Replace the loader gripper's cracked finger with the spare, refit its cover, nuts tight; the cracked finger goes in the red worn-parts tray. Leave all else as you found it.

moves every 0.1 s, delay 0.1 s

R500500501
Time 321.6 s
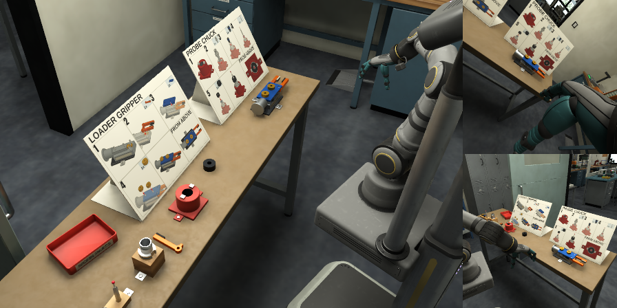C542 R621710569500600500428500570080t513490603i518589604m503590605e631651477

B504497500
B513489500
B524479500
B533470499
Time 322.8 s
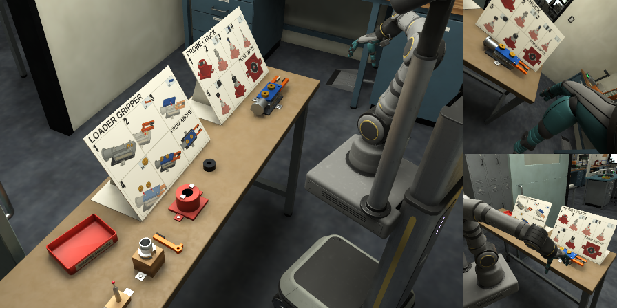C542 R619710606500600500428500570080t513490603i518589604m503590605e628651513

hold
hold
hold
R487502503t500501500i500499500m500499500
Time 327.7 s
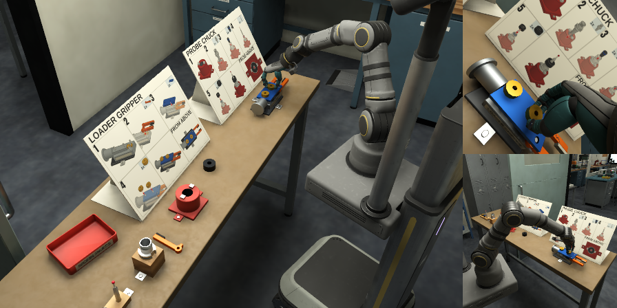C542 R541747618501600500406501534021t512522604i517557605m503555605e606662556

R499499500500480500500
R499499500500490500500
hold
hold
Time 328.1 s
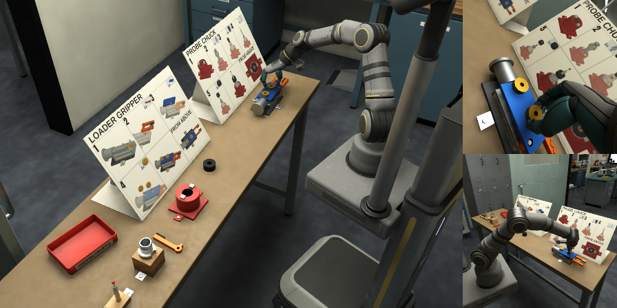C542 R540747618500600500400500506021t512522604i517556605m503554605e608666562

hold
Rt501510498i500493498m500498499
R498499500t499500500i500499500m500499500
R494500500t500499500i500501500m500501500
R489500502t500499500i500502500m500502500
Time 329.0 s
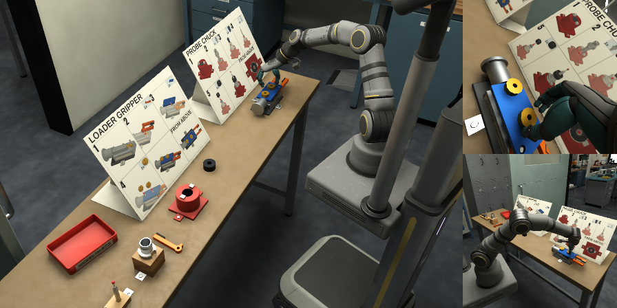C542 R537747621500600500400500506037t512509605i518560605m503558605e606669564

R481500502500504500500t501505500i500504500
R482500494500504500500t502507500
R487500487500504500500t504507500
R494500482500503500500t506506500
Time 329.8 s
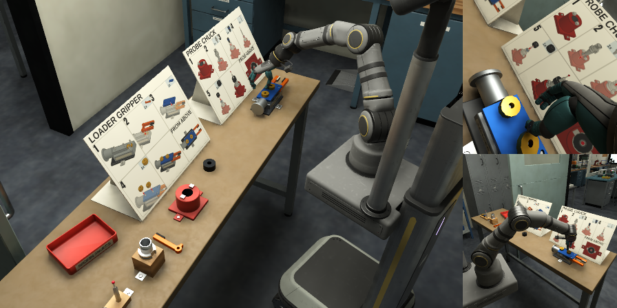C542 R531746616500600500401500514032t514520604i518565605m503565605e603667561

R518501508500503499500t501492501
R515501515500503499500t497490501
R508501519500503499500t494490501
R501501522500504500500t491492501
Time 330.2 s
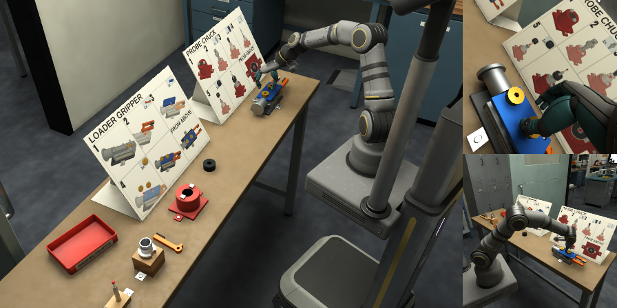C542 R536746617500600500401500517039t523513604i518565605m503565605e605665560

R492501519500504500500
R485500513500503500500t489505500
R481500503500503500500t491509499
R482500495500503500500t495511499
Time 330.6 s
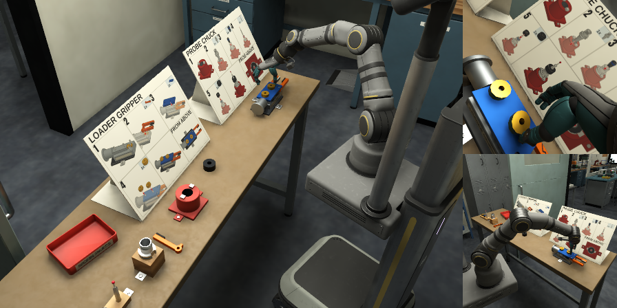C542 R534746623500600500402500521050t510503605i518565605m503565605e603668563

R487500487500503500500t501511499
R495500483501503500500t504507500
R503500482500504500500t507505501
R510500484500504500500t508500501
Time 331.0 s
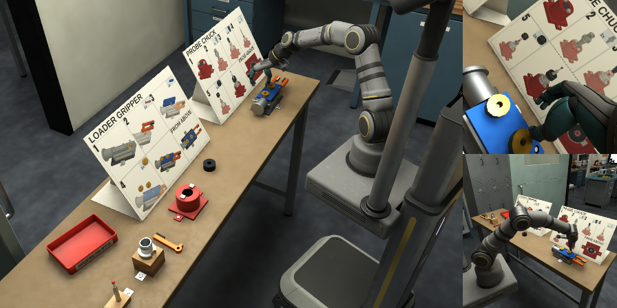C542 R530746619500600500403500524035t505518603i518565605m503565605e601667561

R516501491500504500500t508496501
R520501499500503500500t507492501
R520502508500503500500t503489502
R516501516500504500500t499487502
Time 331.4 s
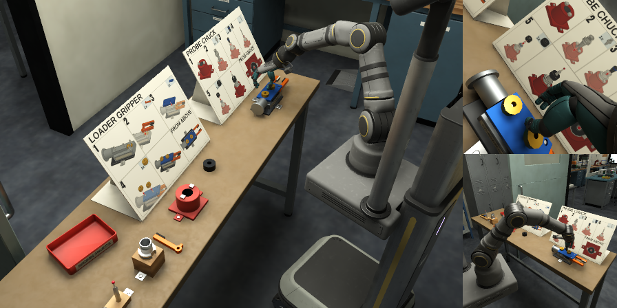C542 R534746616500600500404500528031t518522603i518565605m503565605e604664558

R508501520t495488501
R501501523500504500500t491491500
R493501519t488498500
R486500513500503500500t489505500
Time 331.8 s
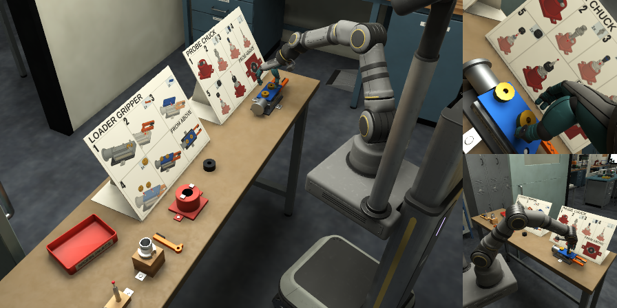C542 R537746622500600500405500532051t519502604i518565605m503565605e604665559

R482500503500503500500t492510500
R482500495501504500500t497512500
R487500488t501513500
R494500483500503500500t506511500
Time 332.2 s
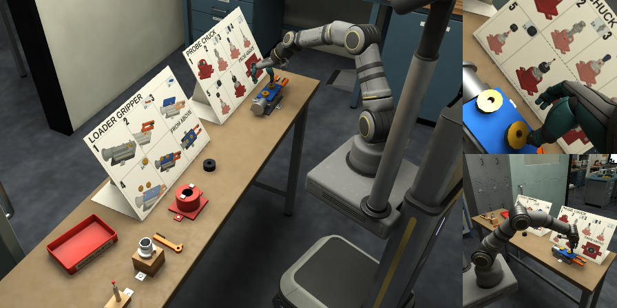C542 R531746623500600500406500535044t504508604i518565605m503565605e601667561

R503500482500504500500t509507500
R510501484t510501501
R517501491500504499500t509496502
R520501499500504499500t507491502
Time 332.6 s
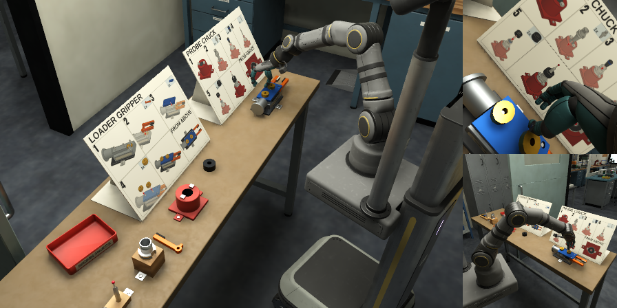C542 R531746618500600500407500538029t512524603i518565605m503565605e601664557

R519501508500504500500t503488502
R516501515500503500500t498486501
R509501520500503500500t494488501
R502501522500503500500t489491500
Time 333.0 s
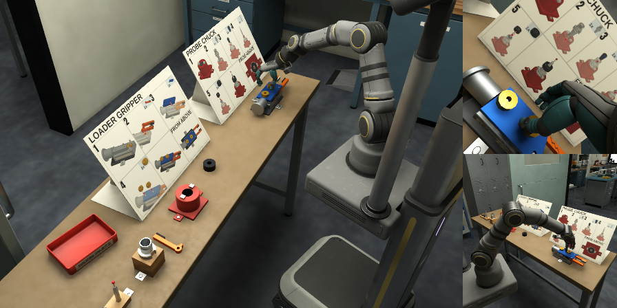C542 R537746619500600500409500541040t524513604i518565605m503565605e603662556

R493500520500503500500t488498500
R486500513500503500500t489506500
R482500503500503500500t492510500
R482500496500504500500t497512500
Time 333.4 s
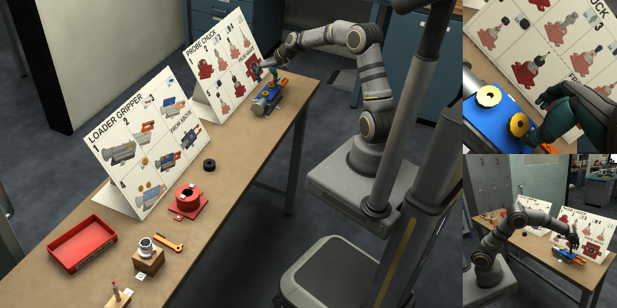C542 R535746625500600500410500544051t509502604i518565605m503565605e601665559

R487500494t502513500
Rt507511500
Rt509507500
Rt509503501
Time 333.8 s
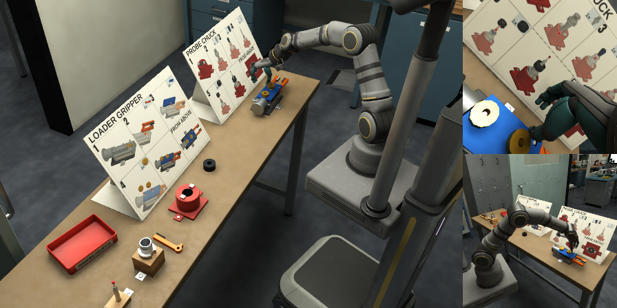C542 R531746623500600499412500547036t507516603i518565605m503565605e598665558

Rt507500501
Rt503497501
Rt500496500
Rt499495500
R501499501t498494500
hold
Rt498493501
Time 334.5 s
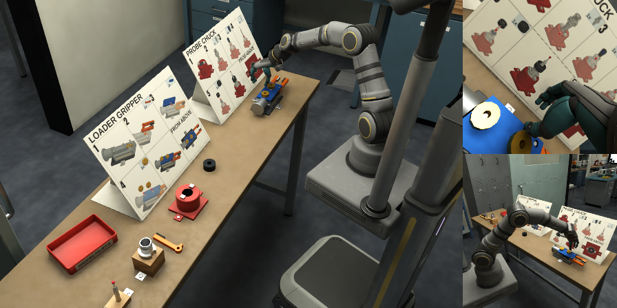C542 R530746623500600500412500547036t514516604i518565605m503565605e598665558

hold
Rt498493500
Rt498493500
R502500497t498492500
R502500491500502500500t497492500
R505499486500503500500t498491500
R510500484500504500500t500490500
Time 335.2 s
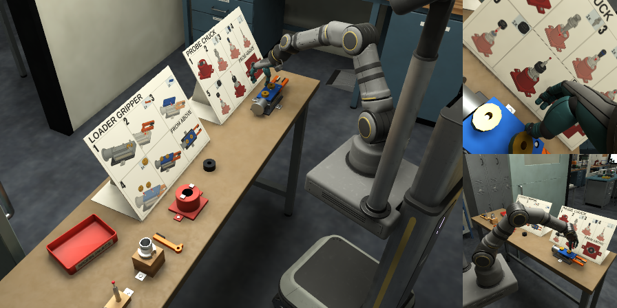C542 R530746622500600500412500548035t510517604i518565605m503565605e598665557

R516500488500504500500t501487500
R521501495500505500500t500484500
R522501504500505500500t497484500
R519500512500505500500t494488500
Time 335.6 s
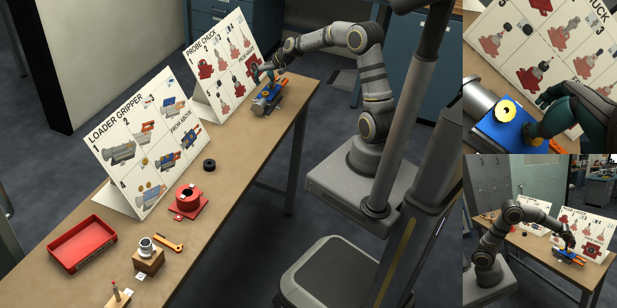C542 R534746618500600500415500553043t517510604i518565605m503565605e600661553

R511500518500504499500t493495500
R502500519500504499500t498505500
R494500517500504500500t501509500
R488499513500504500500t502509500
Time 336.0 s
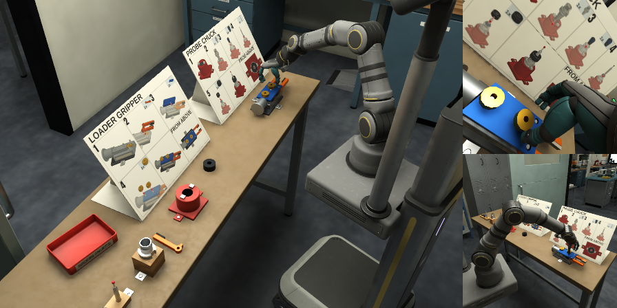C542 R538746624500600500418500557048t511505604i518565605m503565605e601662554

R484499506500504500500t502509500
R482500498500504500500t503508500
R485500490500505500500t505507500
R491500484500505500500t506505500
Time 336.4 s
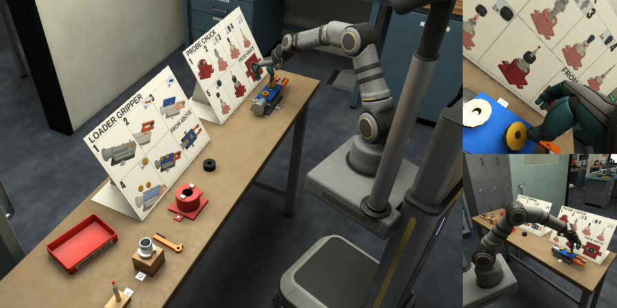C542 R533746626500600500421500561039t509514604i518565605m503565605e597664555

R499500481500505500500t507501501
R507501482500505500500
R514501488500504500500t504494501
R519501495500504500500t502491501
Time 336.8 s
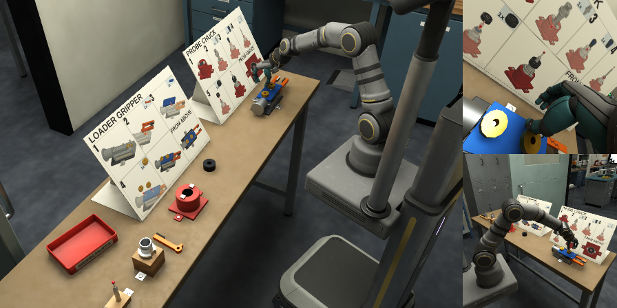C542 R532745620500600500424500565032t516521604i518565605m503565605e595661551

R520500500500504500500t498492500
R519500500t495493500
R515499499t493496500
R509499498t494499500
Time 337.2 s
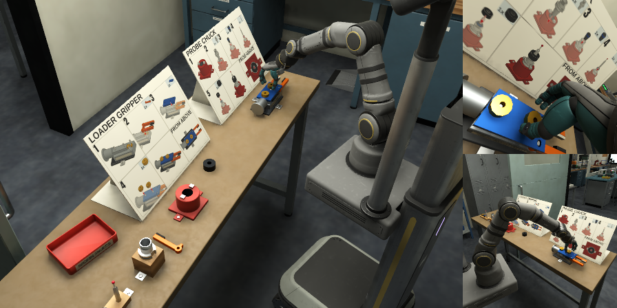C542 R539746619500600500427500568042t516511605i518565605m503565605e598659548

Rt497501500
R501500499t499502500
R501500499t500506500i500495500m500496500
R501500499500499500500
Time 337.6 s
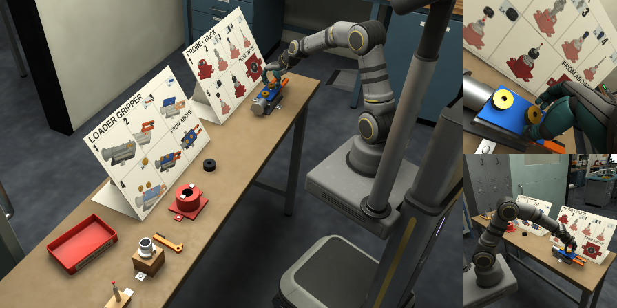C542 R540746618500600500427500568041t513511605i518565605m503565605e599658547

Rt500505500i500495500m500496500
Rt500505500i500495500m500496500
Rt500505500i500495500m500496500
Rt500505500i500494500m500496500
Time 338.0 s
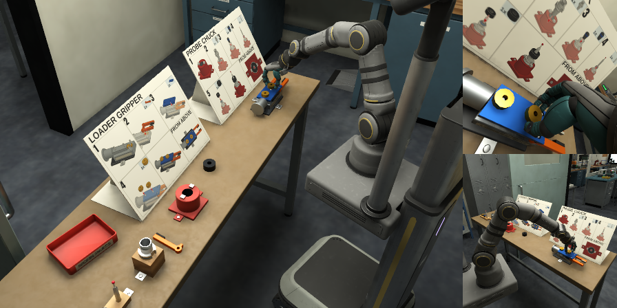C542 R541745618500600500427500568028t513518605i518559606m503559605e600658547

Rt500500499i500499500m500496501
Rt500499500m500496501
R500500501500496500500m500495500
R500500501500489500500
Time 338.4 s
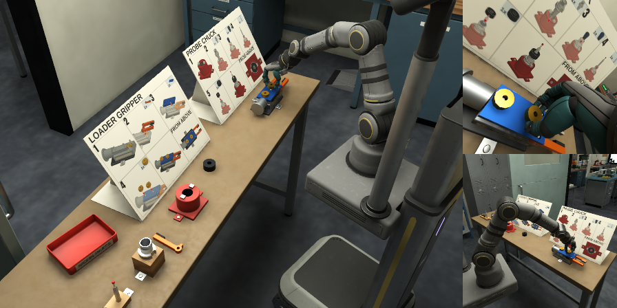C542 R540745618500600500426500568026t513517605i518558606m503555606e600658547

R501500500500482500500t500506499i500495499m500499499
R501499500500479500500t501511498i500492498m500498499
R501497500500479500500t501514496i500491497m500497498
R500493501500480500500t500512497m500495498
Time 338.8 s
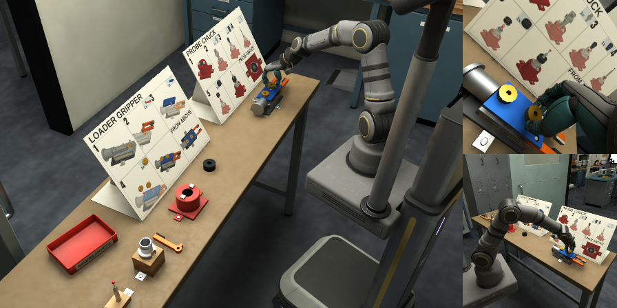C542 R541746618501600500414500551023t513519604i518557605m503555606e603659551

R500489501499485501500t500512497i499490497m501494498
R500485501499491501500t500511498i499492499m501495499
R500486500t500509499i499493499m500496499
R500490500500499500500t500510498
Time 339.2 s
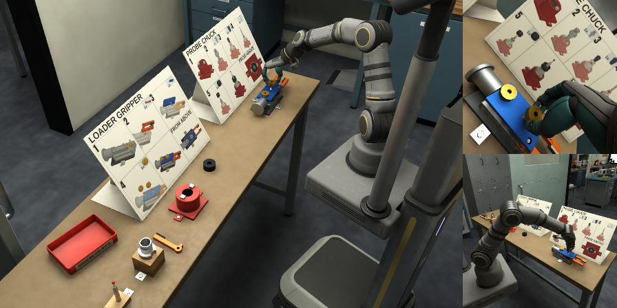C542 R541742618500600500407500536023t513519604i518556606m504554606e606661554

Rt501512498
Rt501513497i500492497
Rm501496498
Rt501513497
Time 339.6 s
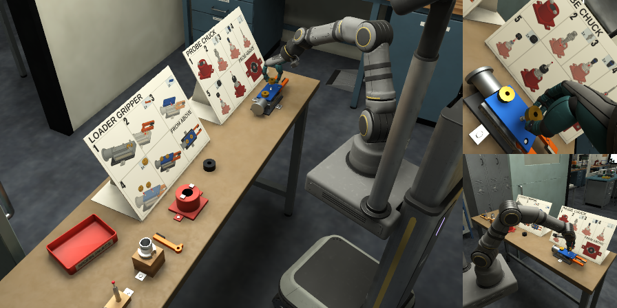C542 R541740618500600500407500536023t513519605i518555605m503554606e606660553

R503499504
R510499512i499492498
R520499523500501500500
R529498534500502500500
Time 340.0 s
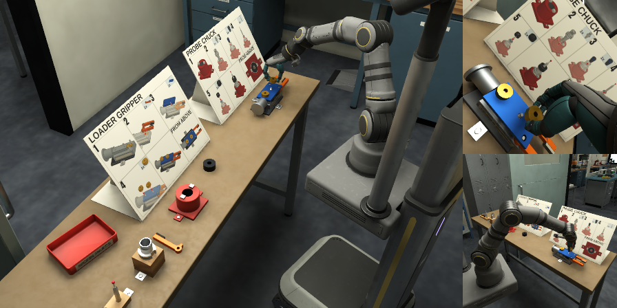C542 R542740621500600500407500536023t513519605i518556605m504554605e607660554

R536498542500503500500
R541497547500504500500
R542501548500504500500
R542506548500504500500
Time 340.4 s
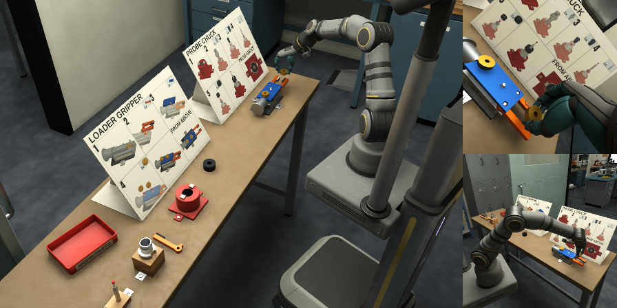C542 R555739635500600500408500539023t513519605i518556605m504554605e610664560

R535519540500504500500
R524533528501504500500
R512542514501504500500
R505541505501504500500
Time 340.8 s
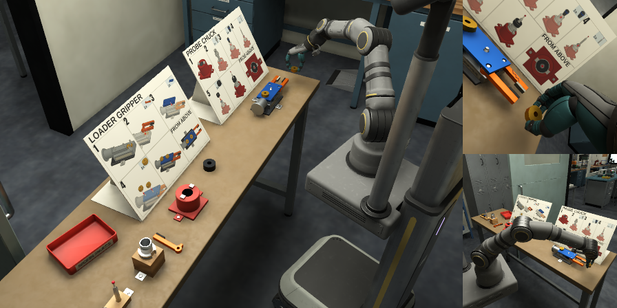C542 R566747648500600500410500543023t513519605i518556605m504554605e613673568

R501533501500504500500
R500523500
R500514500
hold
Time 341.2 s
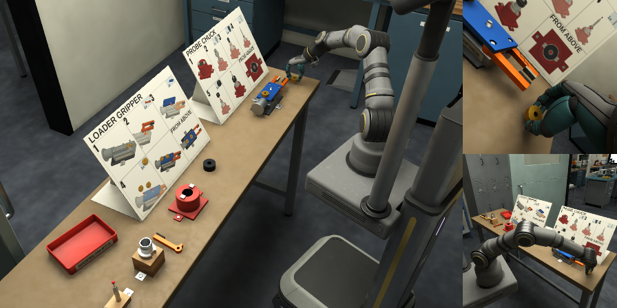C542 R567758649500600500412500547023t513519605i518556605m504554605e614678572

R500502500
hold
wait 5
R499499499
hold
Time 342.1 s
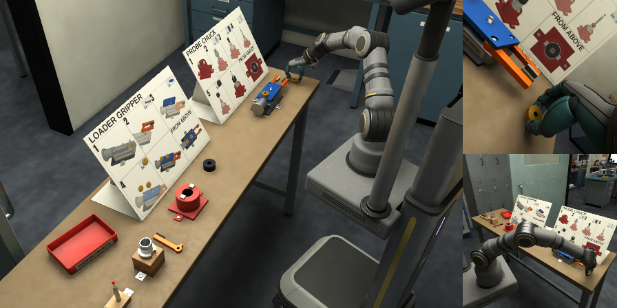C542 R567759649500600500412500547023t513519605i518556605m504554605e614678573

hold
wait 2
Rt501507498i500496499m500498499
R500500500500499500500t501500500i500499500m500499500
R500499500t500499500i500501500m500501500
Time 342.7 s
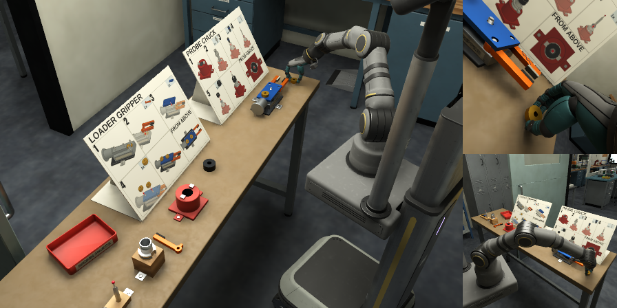C542 R567759649500600500412500547023t513519604i518556605m504554605e614678572

R500497500500500500500t500499500i500502500m500502500
R500488500t500499500i500502500m500503500
R500477500500501500500t500498500i500503500m500503500
R499461499500506500500t500494500i500508500m500509500
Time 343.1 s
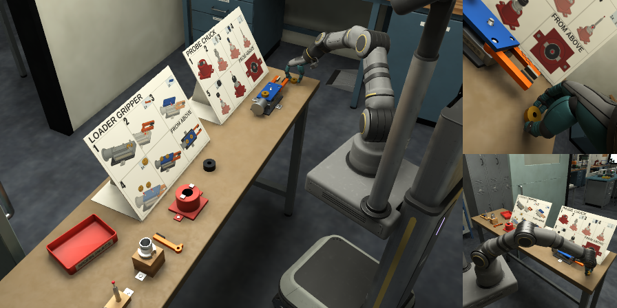C542 R567758649500600500412500547027t513517605i518558605m504556605e614678572

R497451496500511500500t500496500
R488451484500515500500m500506500
R477460470500516500500
R467475457500517500500
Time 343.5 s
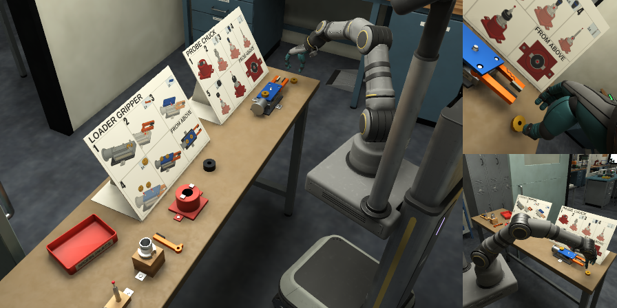C542 R565743647500600500417500556039t513513605i518565605m504565605e612669565

R462488450500517500500
R460496447500516500500
R460499447500516500500
R460500449499516500500
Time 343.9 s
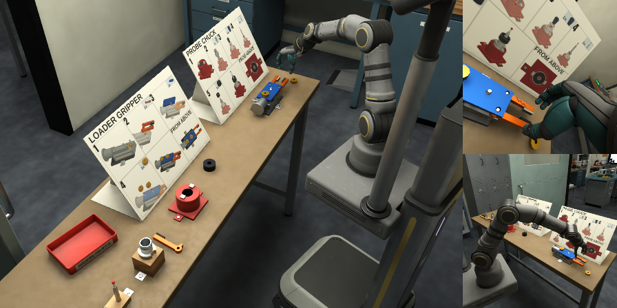C542 R553737631500600500430500572040t513513605i518566605m504565605e605658550

R462500451499517500500
R466501457499517500500
R472502464500516500500
R480504474500511500500
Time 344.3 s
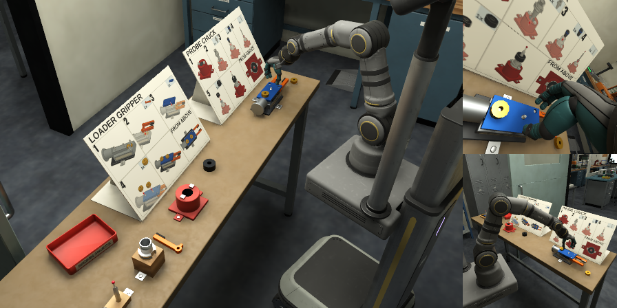C542 R540737613500600500446500584040t513513605i518566605m504565605e597654537

R487506484
R493506492
hold
hold
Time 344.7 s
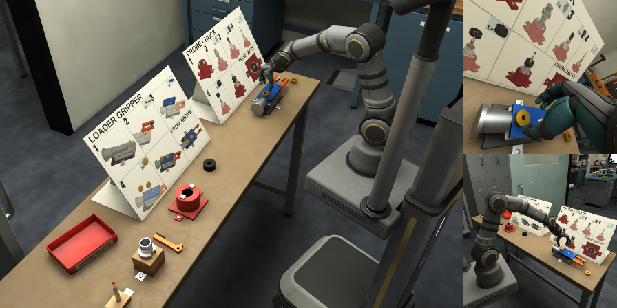C542 R534739606500600500455500589040t513513605i518566605m504565605e594654532

hold
R500506501
R500513501
R500517500
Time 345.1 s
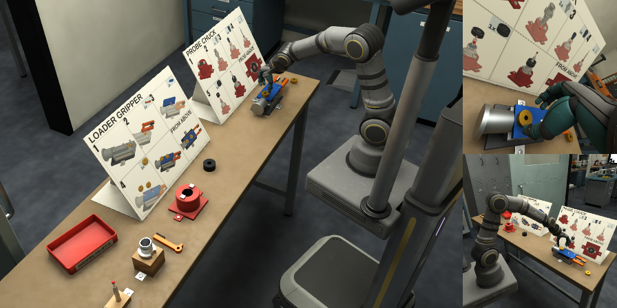C542 R534740606500600500454500589040t513513605i518566605m504565605e593654532

R500516500
R500513500
R500510501t500504500i500497500m500497500
Rt500507500i500495500m500495500
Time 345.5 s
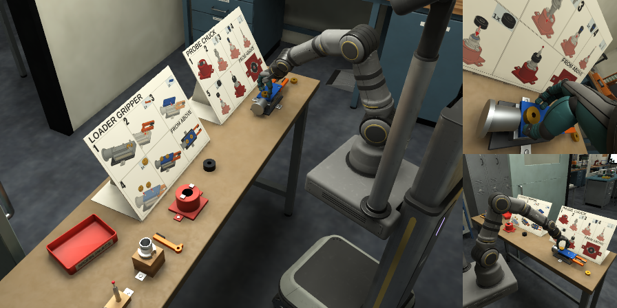C542 R534746606500600500454500589040t513513605i518566605m504565605e591656533

Ri500495500m500495500
Rt500505500i500494500m500495500
Rt500499500i500494500m500495500
Rt500499500i500494500m500495500
